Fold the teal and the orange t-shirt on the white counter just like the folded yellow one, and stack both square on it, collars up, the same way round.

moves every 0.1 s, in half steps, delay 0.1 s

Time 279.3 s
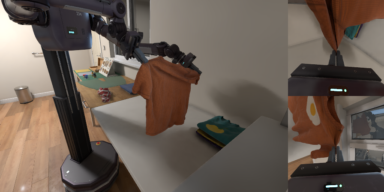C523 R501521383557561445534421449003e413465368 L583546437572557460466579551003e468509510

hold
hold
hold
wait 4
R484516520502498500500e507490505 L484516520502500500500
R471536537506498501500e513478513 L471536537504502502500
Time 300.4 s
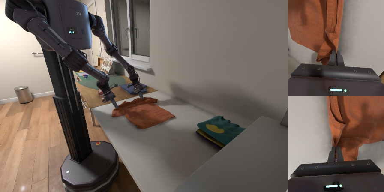C523 R445623479547587486551460423003e412521417 L496623516536586464452550572004e420518577

hold
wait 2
R496500498500500502525 L502498500500498500525
hold
R496500498500500500500
L500498500
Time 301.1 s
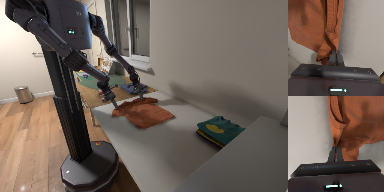C523 R445623479546588486551461423003e411521418 L496623516536586464452550572004e420518577

R498498498
hold
hold
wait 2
R498498500
R496492502 L494492503502500500500
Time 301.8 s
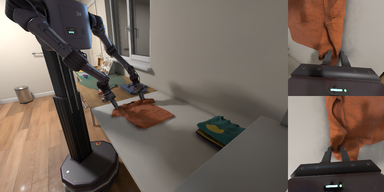C523 R445623479546587486551461423028e411521417 L496623516536586465452550572029e420518577

R491478511504500504500 L487478513504500502500
R485466513509500507500 L484466522506500503500
R487460509509500507500 L484462522506500503500
R492458505509500507500 L483460516509500505500
R494458501509500507500 L487458513509500505500e504474518
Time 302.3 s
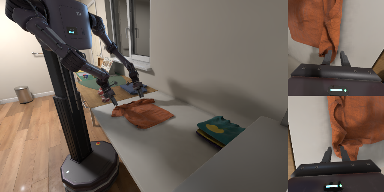C523 R443617481543590490552467422028e411521413 L493617520535588468451546574029e420513582

R494458499509500509500 L487458509511500507500
R494458499509502509500 L485458507511500507500
R496458496509502509500 L486456505511500507500
R497456492509500509500 L486454501511500509500
R497462492509500507500 L488460499509500507500
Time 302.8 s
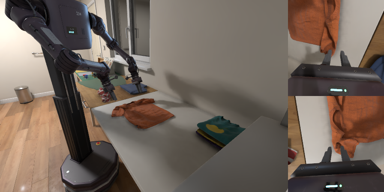C523 R442605481535594498554478419028e408522405 L490605523529593477448536578029e422505586

R497480494 L494478501
L496494500502500500500
hold
hold
hold
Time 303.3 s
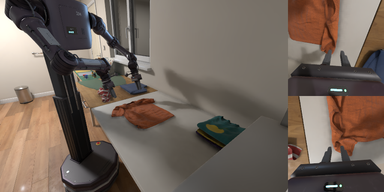C523 R442600480532595502555483418028e406522402 L489600523526595481447531579029e424502587

hold
R498500496 L496498496
R497500494
R498498496 L498498498
hold
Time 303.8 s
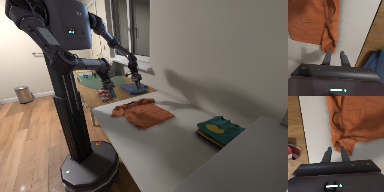C523 R442601480532595502555483418028e406522402 L489600522526595481447531579029e424503587

hold
R512504499502500504504 L494502480501502508504
R524510498505500506500 L491506463503502514500
R528512498507500505500e516486501 L492508457503502516500
R526514498507500505500 L490510459504504518500
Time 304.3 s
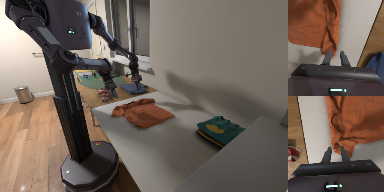C523 R445602479529596503555486418032e407522402 L488601517520596482446526580029e426507584

R526514498507500505500 L488512461504504518500
R522514498507500505500 L489512463503502516500
R522516496507500505500 L489512463505502516500
R522518496507500505500 L491514463505504516500
R524518494504500504500 L493516463503502516500
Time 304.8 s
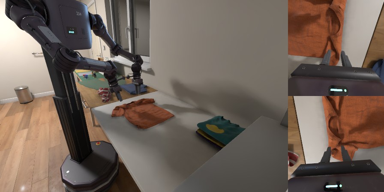C523 R453607479524597509556494417032e410520402 L486605507504599486445514582033e433518572

R524520494504500504500 L493518463503500516500
R520522494504500504500 L491522463503500514500
R516524497504500504500 L491524465503502514500
R510526499 L490526473505502514500
R506526499 L490528479505500512500
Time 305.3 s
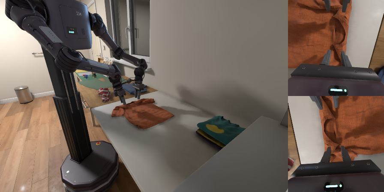C523 R459613478520597513556500417032e411519404 L484612497489599489445503583033e440525558

R504528500 L491534487
R502532500500500500500 L491538491500500502500
R500532502 L492538497
R498528500 L496536498
R498516498 L498522498
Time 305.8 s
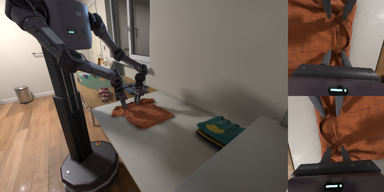C523 R460622478520597513556500417032e410521409 L483622495485598491445499583033e442527550

R498504498
hold
hold
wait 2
L496498500
hold
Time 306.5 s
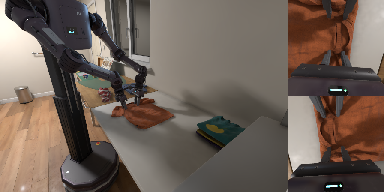C523 R460623478520597513556500417032e410522410 L483624495485598491445499583033e442528549

L498498500
hold
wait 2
R498500500507500505500 L498498500504500504500
R496502500513500509500e506496497 L498500500511500507500
R496502498515502509500 L500500498513500507500
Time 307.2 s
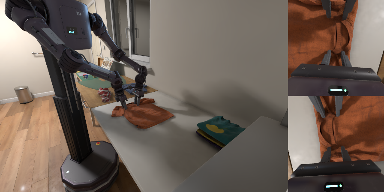C523 R460623478519597515556502417032e410522410 L483624495484598492445498583033e443528548

R500500498513502507500 L498498498513500507500
L496498498508500503500
R496498500502500502500
hold
L498498500500500500500
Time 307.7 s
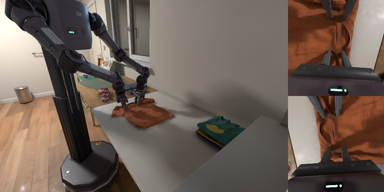C523 R460624478513596523554512417032e410521408 L483624494479598500445488583033e446528542

hold
hold
hold
hold
R498498498500498498497 L498496500502500500497
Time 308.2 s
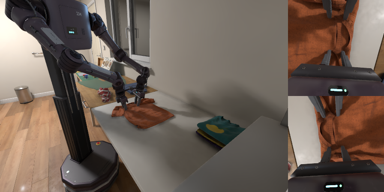C523 R460624478513596523554513417032e410521408 L483624494479598500445488583033e446528542

hold
R498500500 L498498500
R496500500 L496498502
R494498503500500500497 L494498505500500500497
R494498503
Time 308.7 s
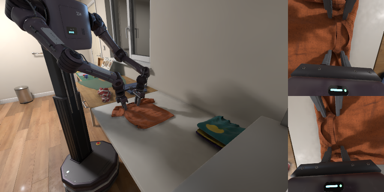C523 R460624478514596523555512418029e410521408 L483624495479598501445488583030e447528542

R494498503500500500497 L494498503500500500497
R496498502
R496498502502500500497 L496498502500500500497
R494500503 L496498502
R494500503500500500497 L494498503500500500497
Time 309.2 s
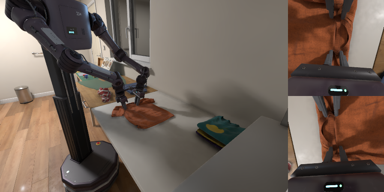C523 R460624479513596524555512418020e410522408 L482624496479598501445488583021e446528543

L494500503
R496498502500500498497 L494500505500500500497
R494498503 L494498505
R494498503500500500497 L494498503500500500497
R496498502 L496498502
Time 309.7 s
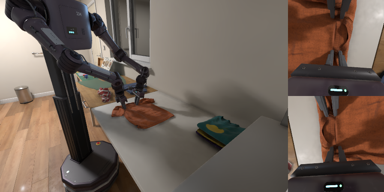C523 R459624480514596524555512418014e409522409 L482624497479598501445488583015e446528544

R498498502500500500497 L496498502500500500497
L498498500
R498500498500500500497 L498498498500500500497
L498498498
hold
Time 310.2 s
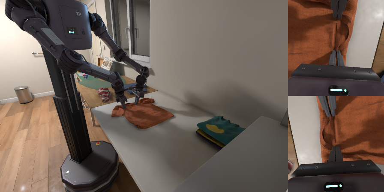C523 R459624480514596523555512418000e410522409 L481624497478598501445487583004e446528544

hold
R496484500498500498534 L496490500498500496500
R496472498496500496500 L494480501493500495500
R496466498493500495500 L492478503491500495500
R494468499494500497500 L492478503493500495500e482500524
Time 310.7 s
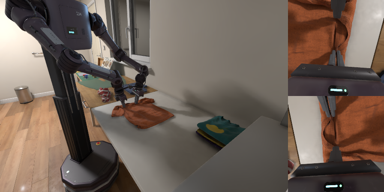C523 R458621480515597521555509417000e410521408 L481622497481598497445491583004e444528547

R494468499496500496500 L494478505493500495500
R494470499496500496500 L495480507491500495500
R494470501496500496500 L495480507491500495500
R492468503496500496500 L493480507493500495500
R492468503494500497500 L493480511493500495500
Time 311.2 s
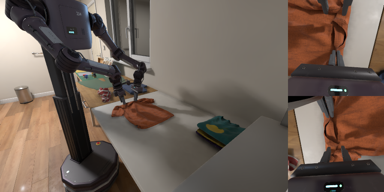C523 R457612480519597517556504417034e410520405 L480616499486599490445500583004e439527555

R492472503494500497500e510492501 L493482511491500495500
R494482503
L496496502
hold
hold
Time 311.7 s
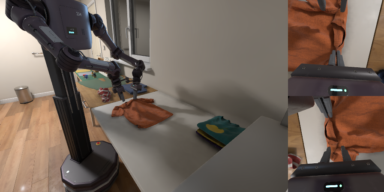C523 R456607481520597513556500417034e412519404 L479614501489598486445505583004e436525561

L498498498
hold
hold
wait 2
Re516482503
Re535464505
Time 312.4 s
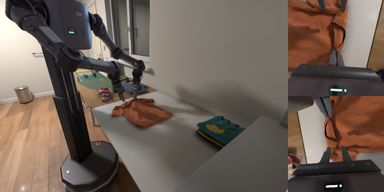C523 R456608481520597514556500417034e412519404 L479614501488598486445505583004e436525561

Re543454508
Re541450512
Re540448517
R496498500e538448521
R500498498504500502500e529456513
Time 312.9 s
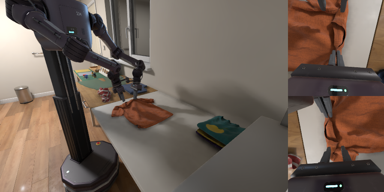C523 R457608481520597513556500417034e422507407 L479614501488598486445505583004e436525561

R510494495513500509500e513474493 L498494500
R517492492519500514500e502490482 L498490500
R521490492522500516500 L498488500
R518490494522500516500 L498490502
R516494497522500516500 L498490504500500498500
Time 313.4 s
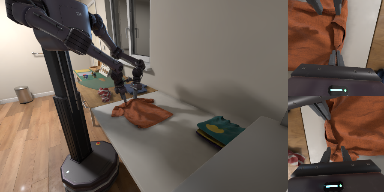C523 R460606480512596525555515418034e425500404 L479612501489598486445505583004e436524562

R514496499524500516500 L498490504
R512496499524500516500 L496490502498500500500
R512496497522498516500 L496490502
R512498497522498516500 L498490502
R510500499522500516500 L500490500
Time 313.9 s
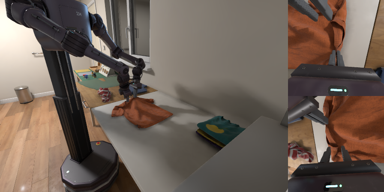C523 R465605479497589545551540424034e423502402 L479610502489598485445506583004e436523563

R508502501522500516500 L500488500500500498500
R508504501522500516500 L498488502e509490507
R506506501522498516500 L496490502e513486509
R504502500519498512500 L498490502e512490505
R500498500511500507500 Le506496501
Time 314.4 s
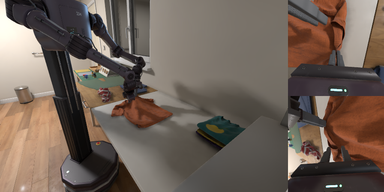C523 R468607480483576563543563435034e423506411 L480607503490598485445507583004e437521565

hold
hold
hold
hold
hold
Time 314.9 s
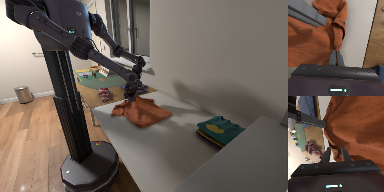C523 R469607480481573566541567438034e423507415 L480607503490598485445507583004e438521566

hold
R494496501
hold
hold
R483502493500500500506
R469508491
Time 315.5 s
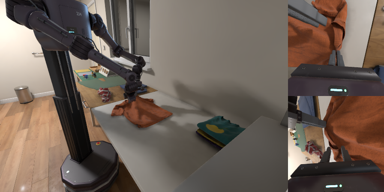C523 R468607480481573566541567438034e423507414 L480607503489598485445507583004e438521566

R465510493
R470510497
R476512502
R482512506
R485512509
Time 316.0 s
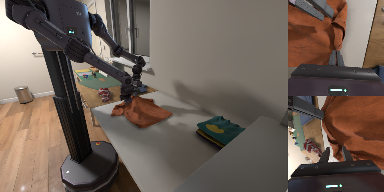C523 R461610479481573566541567438040e421509408 L480607503490598485445507583004e438521566

R487514513
R489516515
R491516515
R491520517
R494518519
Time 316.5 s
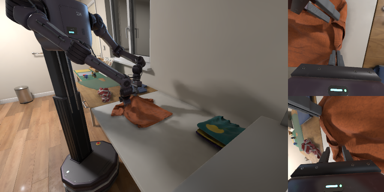C523 R459615483481573566541567438040e420512413 L480607503489598485445507583004e438521566

R497508512
hold
R498498498500502498500
hold
hold
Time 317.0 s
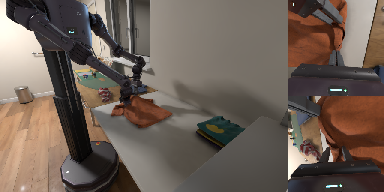C523 R459617486482573566541567438040e419513418 L480607503489598485445507583004e438521566

hold
hold
R496500502500498500500
R494500503
R494500503
R494502501
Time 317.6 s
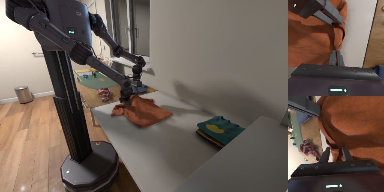C523 R459618486481573566541567438040e419513419 L480607503489598485445507583004e438521566

hold
hold
hold
R496496500500500500496
hold
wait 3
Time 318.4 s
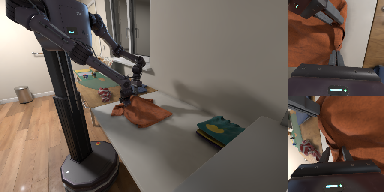C523 R459618487481573566541567438040e419514419 L480607503489598485445507583004e438521566

R496498498500500500496
hold
R496498498500500500496
hold
R496498498500500500496
